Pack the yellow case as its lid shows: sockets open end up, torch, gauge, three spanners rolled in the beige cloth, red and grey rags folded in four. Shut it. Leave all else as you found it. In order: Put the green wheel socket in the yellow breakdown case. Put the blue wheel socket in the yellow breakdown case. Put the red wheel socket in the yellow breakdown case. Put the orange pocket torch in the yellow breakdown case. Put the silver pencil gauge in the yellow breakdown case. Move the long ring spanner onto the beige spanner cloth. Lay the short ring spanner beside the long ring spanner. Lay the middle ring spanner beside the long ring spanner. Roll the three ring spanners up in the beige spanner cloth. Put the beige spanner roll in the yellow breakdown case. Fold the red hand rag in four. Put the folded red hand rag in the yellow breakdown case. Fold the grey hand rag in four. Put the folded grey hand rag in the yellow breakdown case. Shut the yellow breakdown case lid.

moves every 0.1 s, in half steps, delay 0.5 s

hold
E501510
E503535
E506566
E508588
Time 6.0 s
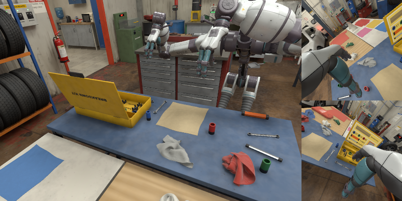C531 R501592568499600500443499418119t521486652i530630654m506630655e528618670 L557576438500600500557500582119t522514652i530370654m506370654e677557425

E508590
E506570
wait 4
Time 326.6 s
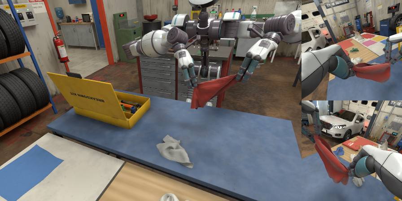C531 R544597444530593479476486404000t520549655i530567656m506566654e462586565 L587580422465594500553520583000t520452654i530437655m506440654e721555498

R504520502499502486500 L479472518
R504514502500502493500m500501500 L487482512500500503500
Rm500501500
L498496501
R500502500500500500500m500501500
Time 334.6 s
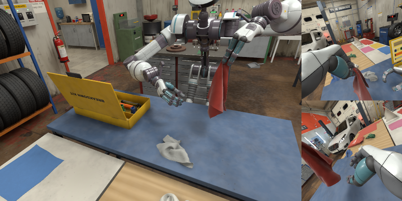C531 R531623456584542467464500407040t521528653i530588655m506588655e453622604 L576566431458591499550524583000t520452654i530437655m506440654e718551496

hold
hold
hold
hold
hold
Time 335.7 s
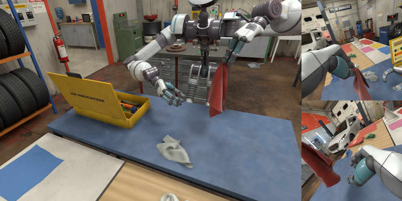C531 R531623456584542466463500407039t521528653i530588655m506588655e453622604 L576566431458591498550524583000t520452654i530437655m506440654e718551496

R515488486496510495500e519526488 L498500501500480500500
R516486485495512494500e522528489 L498500501500480500500
R516490485497512492500e527534490 L498500501500482500500
R515488486496512495500 L498498501500482500500
R515488486496510495500 L500500503499480498500
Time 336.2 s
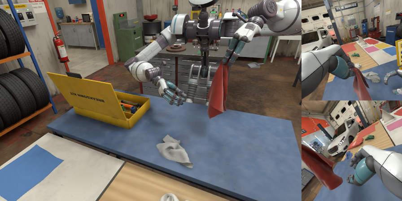C531 R533621454584539461458499409036t521530653i530586655m506586655e455625603 L576566431458591494540524588000t520452654i530437655m506440654e717550496

R515488486495512494500 L500502503500480497500
R516488485495512494500 L500500503502480499500
R516488485495512494500 L498500501500480500500
R516486485496510495500 L498500501500480500500
R516488485498510494500 L498502501500482500500e481488492
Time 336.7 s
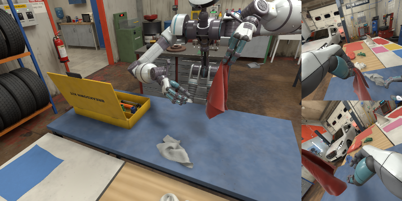C531 R537618450581534452450499414036t521530653i530586655m506586655e461633600 L576566431460591487524524594000t520452654i530437655m506440654e715548495

R516486485495512494500 L500500500500482500500
R515490486495512494500 L500500503499480498500
R515484486495512494500e546528485 L498496501499480498500
R516488485496512495500 L498500501502480499500
R516486485496512495500 L498502501502480499500
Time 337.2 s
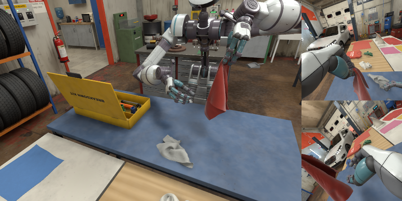C531 R541613445578527443441499419036t521530653i530586655m506586655e473644596 L576566431463591480506524597000t520452654i530437655m506440654e711546492

R515492486496510495500 L498504501500480500500
R513490488496510495500 L498500501499482498500
R510490490496508495500 L498498501499484498500
R508494494498506497500 L498500501500488500500
R505498496499504498500 L500502500500492500500
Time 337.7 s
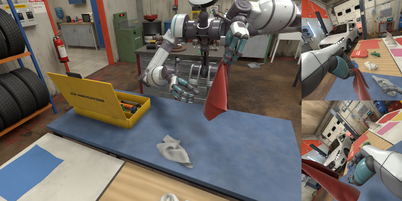C531 R544610442573522435434499425036t521530653i530586655m506586655e482651593 L576566432467591474491524597000t520452654i530437655m506440654e706543490

R503498498
hold
hold
hold
hold
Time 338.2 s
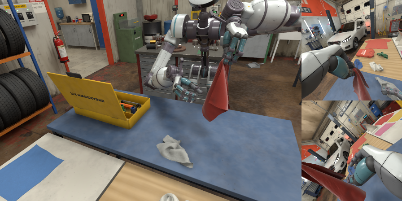C531 R547608439569518430429500430036t521530653i530586655m506586655e492657590 L576566432470591470478524594000t520452654i530437655m506440654e701542487

hold
hold
hold
hold
R503500498t500502500i500497500m500497500
R507502492t500501500i500499500m500499500
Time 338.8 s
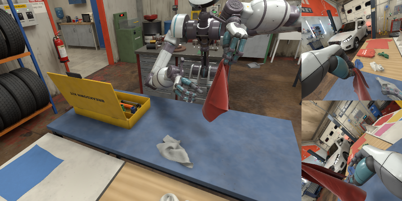C531 R547608439569518430429500430036t521530653i530586655m506586655e493657589 L576566431471591469477525594000t520452654i530437655m506440654e700542487

R514504485t500505499i500496499m500497499
R517506480t500501500i500498500m500498500
R521506477i500499500m500499500e517500480 L500500500
R522506476t500506499i500496499m500498499e517500480
R522506476t500501500i500499500m500499500e519500478
R522506476t500502500i500499500m500499500e523500481
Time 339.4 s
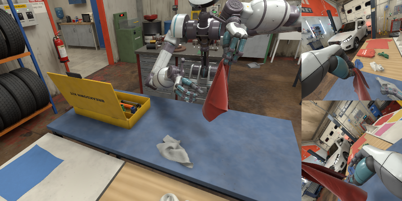C531 R548608438569518430429500430033t521531653i530584655m506584655e494657589 L576566432471591469477525594000t520452654i530437655m506440654e700542487

R522506476t500505499i500497500m500497500e524500479
R521506474t500499500i500501500m500501500e523500481
R521506477m500501500e521500482
R519504478e521500482
R514504485e515500486
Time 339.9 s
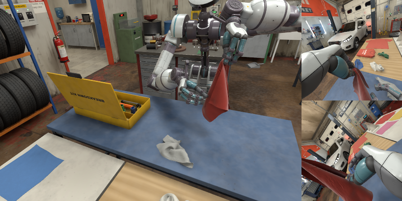C531 R554610431569518430429500430026t521535653i530581654m506582654e500657583 L576566432471591469477525594000t520452654i530437655m506440654e700542487

R510504490
hold
R502500499
hold
hold
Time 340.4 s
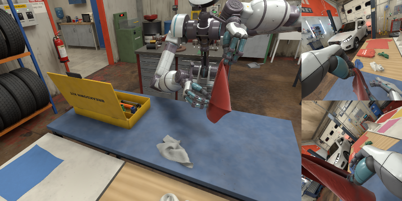C531 R559611426569518430429500430027t521534653i530582654m506582654e505657578 L576567431471591469477525594000t520452654i530437655m506440654e700542487

hold
hold
hold
hold
hold
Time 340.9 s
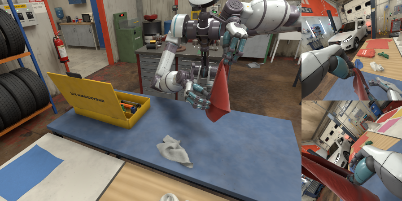C531 R559611425569518430429500430028t521534653i530582654m506582654e505657577 L576566432471591469477525594000t520452654i530437655m506440654e700542487

hold
hold
hold
hold
R504500502
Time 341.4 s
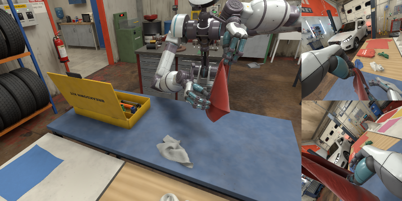C531 R559611425569518430429500430028t521534653i530582654m506582654e505657577 L576566432471591469477525594000t520452654i530437655m506440654e700542487

R507500502t500503500i500497500m500496500
R507500502i500496500m500495500
Rt500504500m500495500
Ri500496500m500495500
Rt500503500i500496500m500495500
Ri500496500m500495500
Rt500503500i500496500m500495500
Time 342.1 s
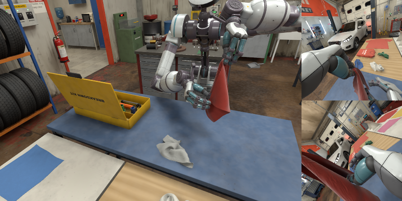C531 R560611426569518430429500430025t521535653i530581654m506580654e506657577 L576566432471591469477525594000t520452654i530437655m506440654e700542487

Rt500503500i500496500m500495500
Ri500496500m500495500
Rt500503500i500496500m500495500
Rt500503501i500496500m500495500
Rt500503501i500495500m500495500
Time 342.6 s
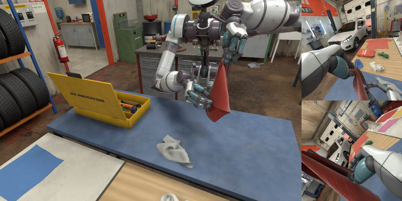C531 R560611426569518430429500430014t522539653i530575654m506573654e506657578 L576566432471591469477525594000t520452654i530437655m506440654e700542487

Rt500504500i500495500m500495500
Rt500506500i500495500
Rt499506500i500495500
Rt500506499i500495499
Rt500504499i500496499
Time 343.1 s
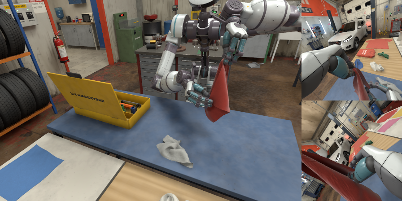C531 R560611426569518430429500430004t522543653i530569655m506566655e506657578 L576566432471591469477525594000t520452654i530437655m506440654e700542487

Rt501511496i500492497m500496498
Rt501518494i499488495m501494497
Rt502522492i499485494m501493496
hold
R498498501501500502500
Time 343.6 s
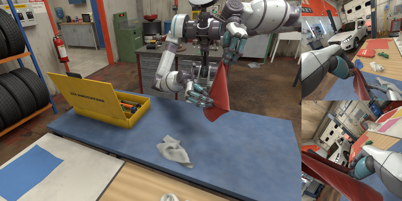C531 R560611426569518430429500430000t521546654i530565656m506562655e506657578 L576566432471591469477525594000t520452654i530437655m506440654e700542487

R494496502504498505500 L502502499502502499500
R489490506508496511500 L505504496502506499500
R483486508512494516500 L505506494502510499500
R480482510516494518500 L507508492500512497500
R478482511518494521500 L507510492500514497500e523504511
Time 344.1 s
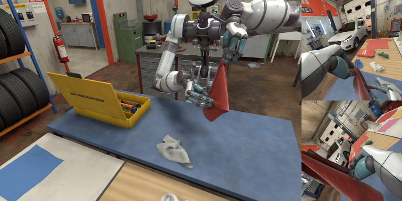C531 R560611426569518430429500430000t521548654i530564655m506561655e506657578 L576566432471591469477525594000t520452654i530437655m506440654e700542487

R480480513517492522500 L508512491503516498500
R480480510517492522500e440432480 L510510490503518498500
R480484510518492521500 L509512488503518498500
R480480510517492522500 L507512490500518497500
R478482511517492522500 L507512490502518496500
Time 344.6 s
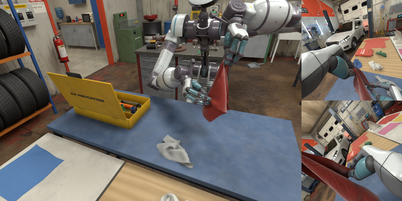C531 R557609427569530434431498428000t521548654i531563655m506561655e497650575 L577568431471591472484524596000t520452654i530437655m506440654e703543488

R480480510517492522500 L508514491503518498500
R480480510517492522500 L509514488503518498500
R483478510515492524500 L509516488503518498500
R486478511513492525500 L510516487502518496500
R486474511511494524500 L510518487502516496500
